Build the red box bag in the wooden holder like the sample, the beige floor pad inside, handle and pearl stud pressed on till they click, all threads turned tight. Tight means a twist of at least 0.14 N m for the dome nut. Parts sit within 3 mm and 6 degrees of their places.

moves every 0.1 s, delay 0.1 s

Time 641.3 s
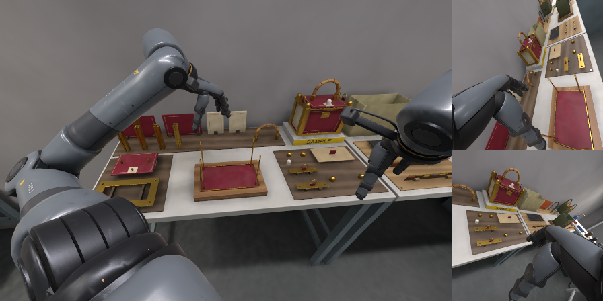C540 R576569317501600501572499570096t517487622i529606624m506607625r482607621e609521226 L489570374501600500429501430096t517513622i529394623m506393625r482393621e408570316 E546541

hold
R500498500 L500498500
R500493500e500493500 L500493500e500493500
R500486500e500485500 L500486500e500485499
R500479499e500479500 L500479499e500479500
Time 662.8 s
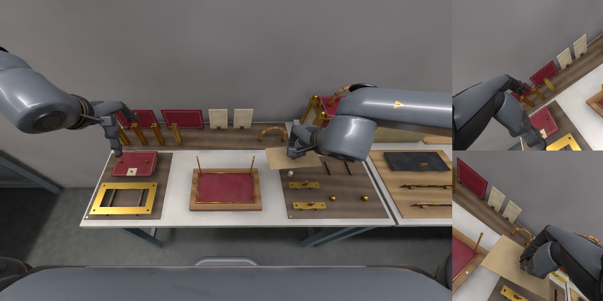C554 R548611332500600502499498600000t517536623i524551625m506553624r487542557e623530266 L432594334500600500501500400096t517513622i529394623m506393625r487460567e379517243 E500555

R444494490
R444495489
R445494489e459512554
R448493490
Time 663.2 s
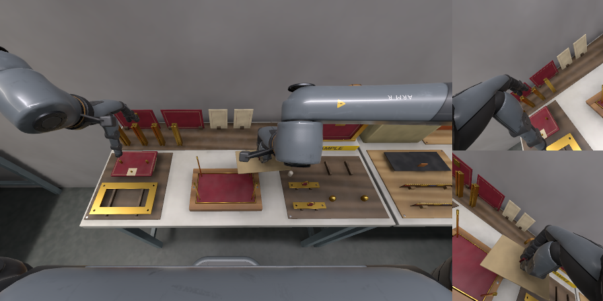C554 R524608327500600501499499600000t517536623i524551625m506553624r487542557e612537289 L432594334500600500501500400096t517513622i529394623m506393625r487460567e379517243 E500555

R457493491
R465494493
R470503494
R473515494
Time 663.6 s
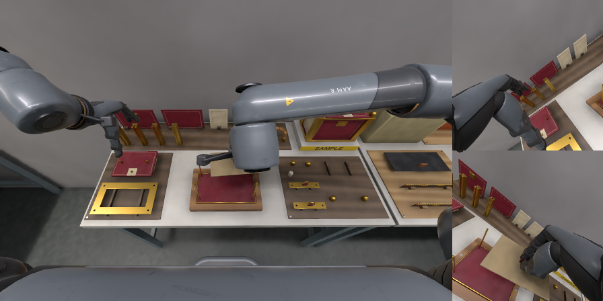C554 R506606324500600502499498600000t517536623i524551625m506553624r487542557e596540306 L433594334500600500501500400096t517513622i529394623m506393625r487460567e380517243 E500555

R482529496
R493539499
R499543500
R501543499
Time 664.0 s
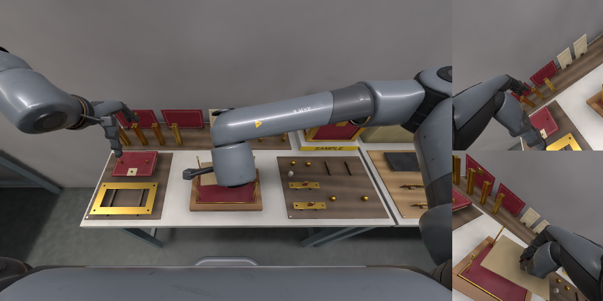C554 R500620322500600501499499600000t517536623i524551625m506553624r487542557e586548312 L433594334500600500501500400096t517513622i529394623m506393625r487460567e380517243 E500555

R501543499
R500541500
R500533500
R500524500
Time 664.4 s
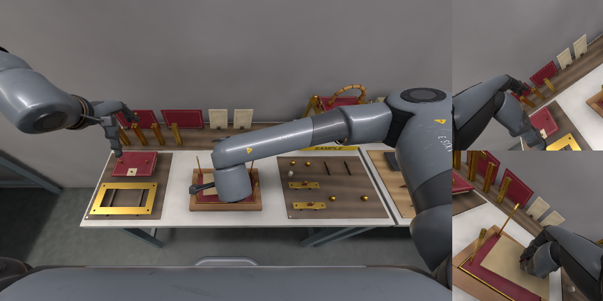C554 R500638322500600501499499600000t517536623i524551625m506553624r487542557e583557312 L432594334500600500501500400096t517513622i529394623m506393625r487460567e380517243 E500555

R500512500i499489496m500495498r500501499
R501504499
hold
hold
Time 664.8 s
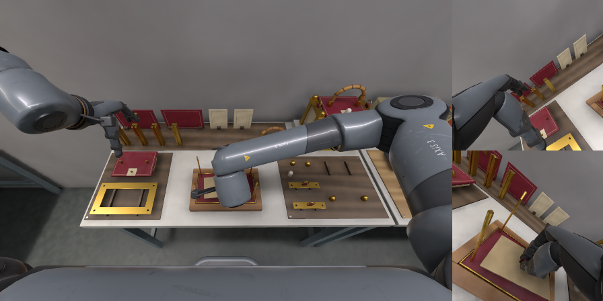C554 R500642322500600501499499600000t517536623i524551625m506553624r486543556e582561311 L432594334500600500501500400096t517513622i529394623m506393625r487460567e379517243 E500555

R500501501503504502500
R500503501506507503500
R500506500505506503500
R500508500503504502500
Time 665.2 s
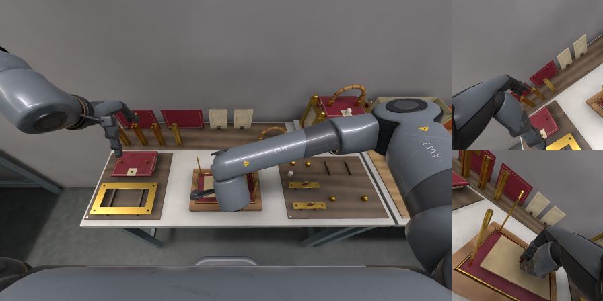C554 R500643323497600507505494600000t517536623i524550625m506553624r486543556e581563311 L432594334500600500501500400096t517513622i529394623m506393625r487460567e379517243 E500555

R500509500
R500510500
hold
R500502500
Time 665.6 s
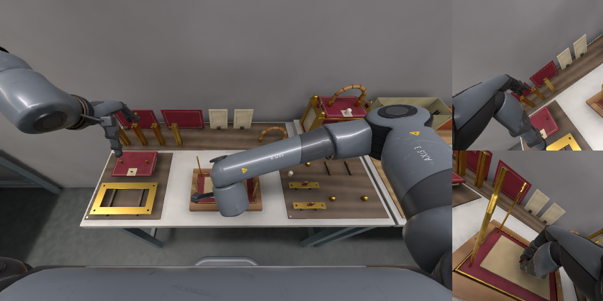C554 R500647323496600508508492599000t517536623i524550625m506553624r486543556e580566311 L432594334500600500501500400096t517513622i529394623m506393625r487460567e380517243 E500555

hold
Rt504517494i499490496
Rt503513496i499492497m500496498 L500498500t500497501i500502501m500503500
Rt501504499i500498499m500499499 L500489500t500492502i499508501m500508500e500499495
R500500500500499500500t499500500i500501500m500501500 L501480502t500488502i499511501m500512500e501498496
Rt500499500i500502501m500502500 L506480512t500490501i499512500m500512500
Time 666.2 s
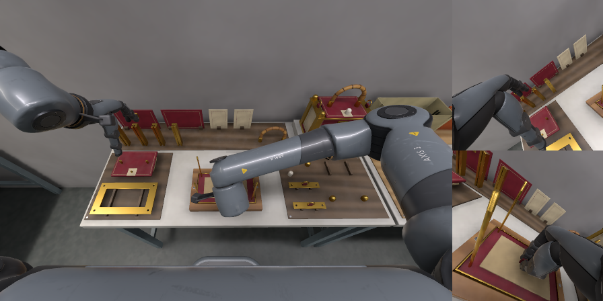C554 R500647323496600508508492599000t517535624i524550625m506553624r486543556e580566311 L432592334500600500501500400096t517510623i529398625m506397625r487460567e380516242 E500555

R501500500500500500500t500499500i500503501m500502500 L511488524t500489500i499511500m500512500
Rt500499499i500504501m500503500 L515508535t500491500i499512500m500512500
Rt500495499i501507499m500506500r500499502 L517527542500499500500t500490500i499512500m500512500
Rt500490499i501515500m500511500r500499505 L519537543t500489500i499511500m500512500
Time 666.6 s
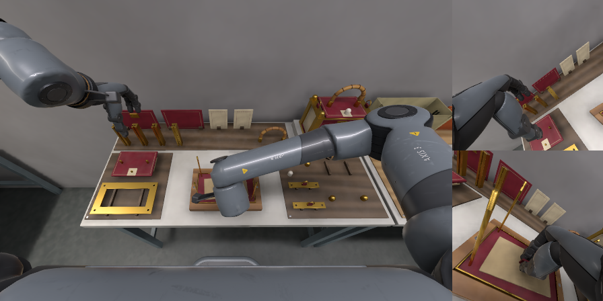C554 R500648323496600508507492599004t516533624i524552625m506555624r486543556e580566311 L437588343500600500500500400066t517496624i527413625m506413625r487460567e376529254 E500555

R500498500t500487500i502519499m500514500r500499505 L520537542t500491500i500505500m500505500
R500489499t500492501i501514500r500499505 L520536542t500492500i500504500m500505500
R501477500t500497501r500499505 L519536541t500492499i499506499m500506499r500500499
R503463503t501501500r500499504e510483500 L516538537t500501500i500502500m500502500
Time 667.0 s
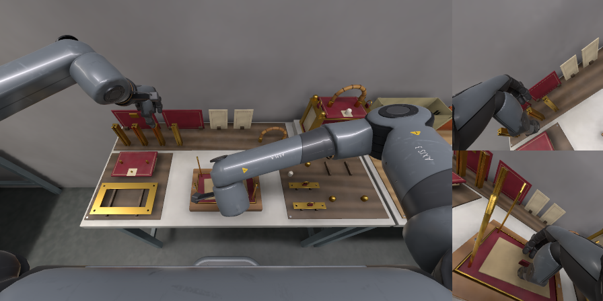C554 R500646323496600508507492599032t516521623i526570625m506569624r487542562e580565311 L445604361500600499501499400045t517484624i526423625m506423625r487460567e380552275 E500555

R507453507r500499503e515473499 L512539530t500497499i500502500m500502500
R515450515499500499500e523466495 L507532518t500501500i500498500m500499500
R522452524 L503524506i500499500m500499500r500500501
R529457527499499500500 L500514500
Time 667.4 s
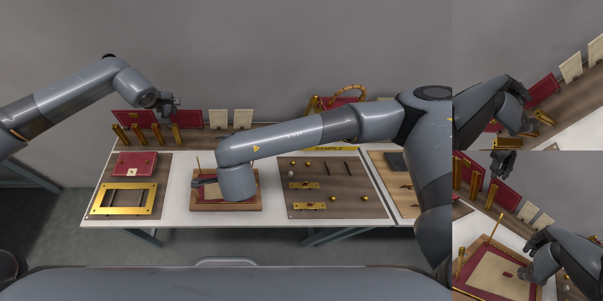C554 R503627326497600508507492599033t517522623i526571625m506571624r487540566e587554310 L451619374500600499501499400038t517481623i526426625m506426624r487460566e388563285 E500555

R535461527499498500500
R544469524499498499500
R551479519498499499500
R556488513
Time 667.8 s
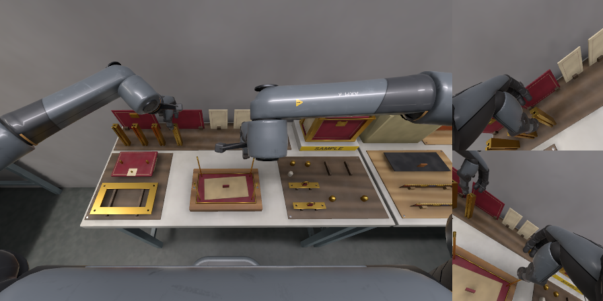C554 R518611338497600507505494600033t517522623i526571625m506571624r487540566e604539299 L451623374500600500501500400040t517482624i526425625m506425624r487460567e388564285 E500555

R559496507499499500500
R560499503499498499500
R560500500
R560500497499499499500
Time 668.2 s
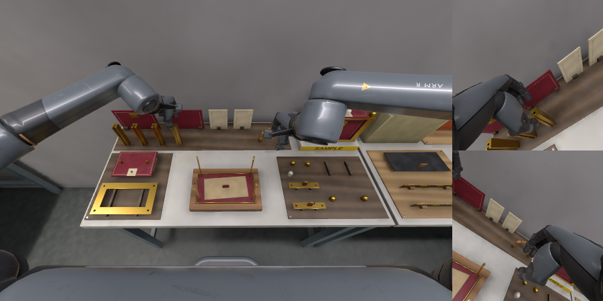C554 R543608341498600505503496600033t517522623i526571625m506571624r487540566e619532277 L450623374500600500501500400040t517482624i526425625m506425624r487460567e388564285 E500555

R560500494
R560500491499499500500
R559500489499499499500
R559500488499499499500
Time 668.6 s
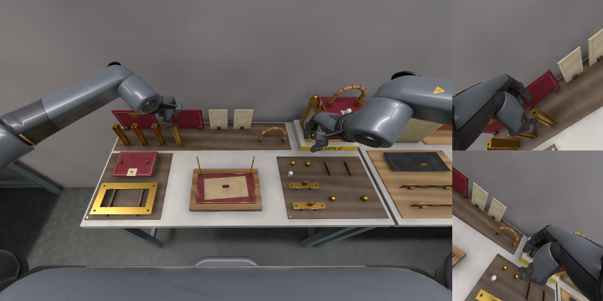C554 R569608339499600503501497600033t517522623i526571625m506571624r487540566e625525253 L450623374500600500501500400040t517482624i526425625m506425624r487460567e388564285 E500555

R558502488499499499500
R553508490499499499500e496495472
R545515492
R527519495499499500500
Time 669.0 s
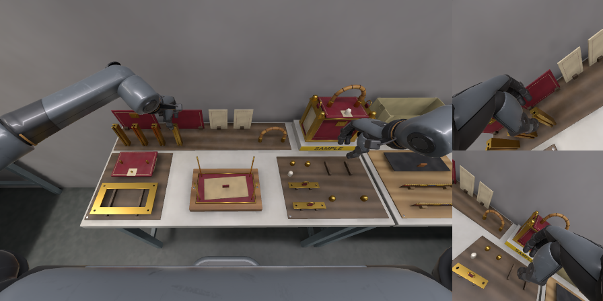C554 R593609334500600502500498600033t517522623i526571625m506571624r487540566e623521237 L451622374500600500501500400040t517482624i526425625m506425624r487460567e388564285 E500555

R511521497
R502513499
R499504500
hold
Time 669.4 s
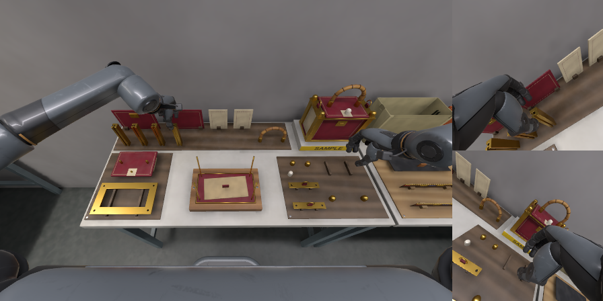C554 R600616333500600501499499600033t517522623i526571625m506571624r487540566e623522237 L450622374500600500501500400040t517482624i526425625m506425624r487460567e388564285 E500555

hold
R500500500 L502507500t500497500i500503500m500502500
L503515501t500495500i500505500m500505500
L501518500500499501500
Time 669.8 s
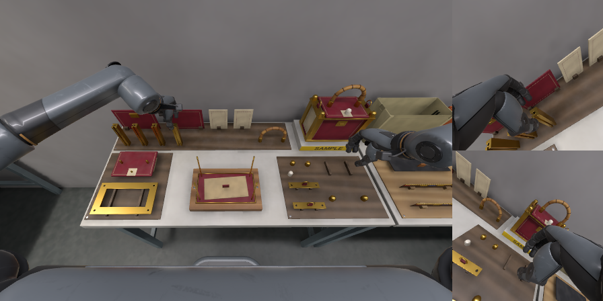C554 R600617333500600501499499600033t517522623i526571625m506571624r487540566e624522238 L451623374500600500501500400039t517481624i526426625m506425624r487460567e388565286 E500555

L500516500t500496500i500505500m500505500
L500510499500500500500t500496500i500505500m500505500
Lt500496500i500505500m500505500
Lt500496500i500505500m500505500
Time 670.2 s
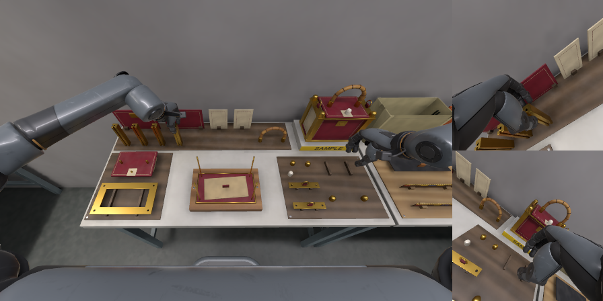C554 R600617333500600501499499600033t517522623i526571625m506571624r487540566e624522238 L451630374499600500502500400027t517476624i525432625m506432624r487460567e390567286 E500555

Lt500496500i500505500m500505500
Lt500496500i500505500m500505500
Lt500498500i500505500m500505500
Li500501500m500501500
